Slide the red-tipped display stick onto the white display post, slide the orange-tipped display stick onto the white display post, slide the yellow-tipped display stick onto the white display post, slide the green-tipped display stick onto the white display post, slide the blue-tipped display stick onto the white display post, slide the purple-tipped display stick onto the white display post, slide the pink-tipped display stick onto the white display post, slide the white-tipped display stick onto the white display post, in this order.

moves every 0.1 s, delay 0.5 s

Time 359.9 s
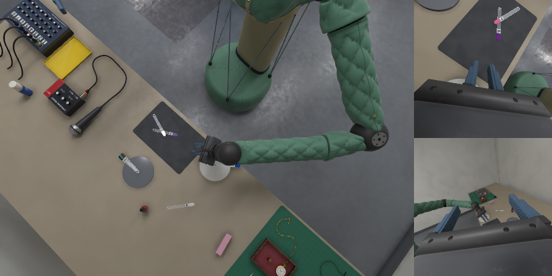C579 R421634362551507414414503449110e392716501 L485756287440577522535500594022e646706292

L459498536500518500500
L459499536499518500500
L462501534499517499500
L464504532499516499500
L473509524500512500500
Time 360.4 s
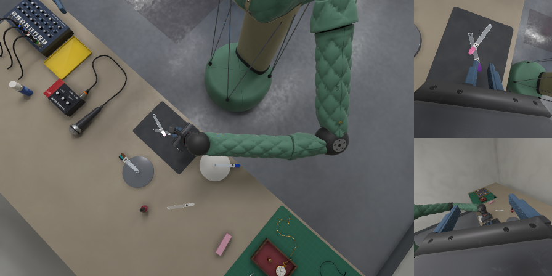C579 R421634363551507414414503450110e392716501 L463756305452578540563500577022e619718290

L481513517500508500500
L492513508500504500500
R503498500 L498509503
L502505499
hold
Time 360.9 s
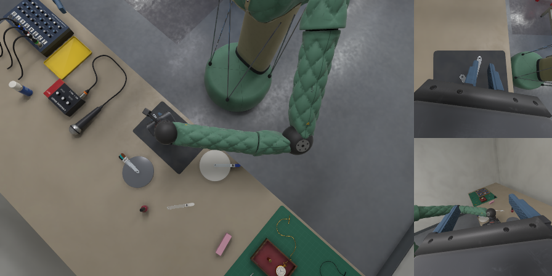C579 R420634363551507414414503449110e392716501 L442757323467579552584500554022e589725291

L501499500
hold
hold
hold
hold
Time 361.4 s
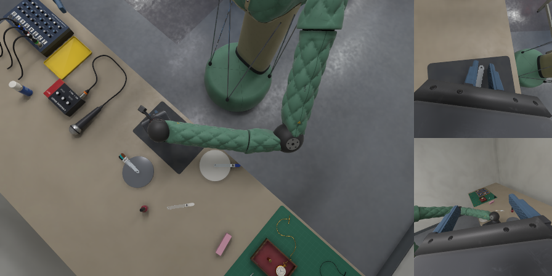C579 R420634363550507414414503450110e392716501 L439763326470579554587499550022e582727293

L503499499
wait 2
L501498500
hold
L501500500500500500497
L501504500500500500497
L501508500
